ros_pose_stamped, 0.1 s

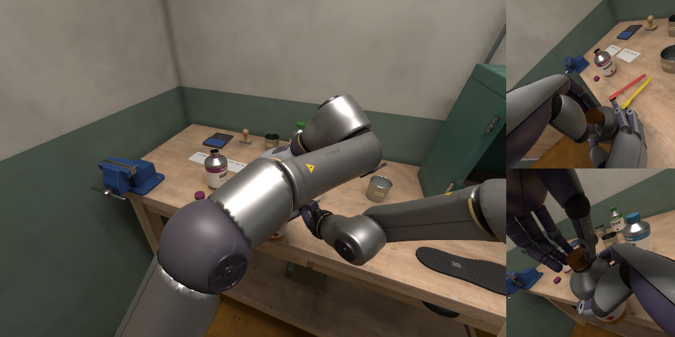R 490 -68 125, 29 81 -50, 94 -34 -1, 75, tips 15 12 137, 28 108 139, 5 99 138, -16 102 134. L 489 -80 203, 0 0 -100, -55 -83 0, 31, tips 17 -26 137, 24 -73 138, 5 -73 138, -13 -68 134. Camera 58 -4 580, 81 -4 -59, -4 -100 0
right_pose: {position: {x: 0.4905, y: -0.0681, z: 0.1249}, orientation: {x: -0.711, y: -0.495, z: -0.408, w: 0.289}}
right_gripper: {position: 0.0750}
right_thumb: {thumb_x: 0.0154, thumb_y: 0.0117, thumb_z: 0.1365}
right_index: {index_x: 0.0277, index_y: 0.1077, index_z: 0.1391}
right_middle: {middle_x: 0.0055, middle_y: 0.0987, middle_z: 0.1376}
right_ring: {ring_x: -0.0163, ring_y: 0.1016, ring_z: 0.1339}
left_pose: {position: {x: 0.4891, y: -0.0801, z: 0.2030}, orientation: {x: -0.958, y: 0.288, z: -0.001, w: 0.001}}
left_gripper: {position: 0.0305}
left_thumb: {thumb_x: 0.0171, thumb_y: -0.0258, thumb_z: 0.1370}
left_index: {index_x: 0.0244, index_y: -0.0727, index_z: 0.1380}
left_middle: {middle_x: 0.0055, middle_y: -0.0730, middle_z: 0.1375}
left_ring: {ring_x: -0.0133, ring_y: -0.0679, ring_z: 0.1338}

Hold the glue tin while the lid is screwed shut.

right_pose: {position: {x: 0.4904, y: -0.0683, z: 0.1263}, orientation: {x: -0.711, y: -0.496, z: -0.407, w: 0.288}}
right_gripper: {position: 0.0601}
right_thumb: {thumb_x: 0.0190, thumb_y: 0.0453, thumb_z: 0.1306}
right_index: {index_x: 0.0286, index_y: 0.0968, index_z: 0.1413}
right_middle: {middle_x: 0.0055, middle_y: 0.0846, middle_z: 0.1357}
right_ring: {ring_x: -0.0173, ring_y: 0.0966, ring_z: 0.1340}
left_pose: {position: {x: 0.4892, y: -0.0804, z: 0.2046}, orientation: {x: -0.957, y: 0.289, z: 0.000, w: 0.001}}
left_gripper: {position: 0.0156}
left_thumb: {thumb_x: 0.0172, thumb_y: -0.0417, thumb_z: 0.1331}
left_index: {index_x: 0.0234, index_y: -0.0631, index_z: 0.1354}
left_middle: {middle_x: 0.0055, middle_y: -0.0679, middle_z: 0.1354}
left_ring: {ring_x: -0.0136, ring_y: -0.0680, ring_z: 0.1338}
